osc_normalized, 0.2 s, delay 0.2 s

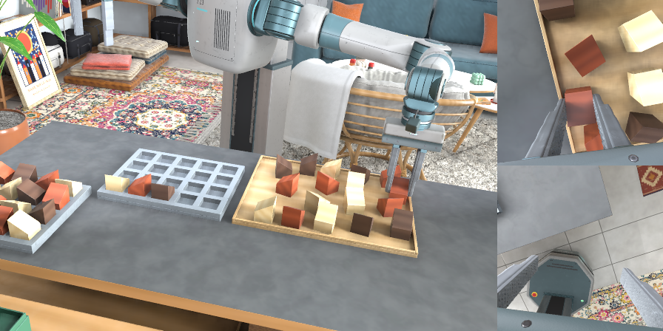R 514 -93 257, 0 0 -100, 0 -100 0, 128. L 284 767 40, 1 0 -100, 41 -91 0, 39. Base. Camera 1329 1114 620, -70 -54 -47, -64 77 7

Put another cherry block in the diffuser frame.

[0.000, 0.000, 0.000, 0.000, 0.000, 0.000, -1.00, 0.080, -0.069, 0.231, 0.000, 0.000, 0.000, 0.58, 0.000, 0.000, 0.000]
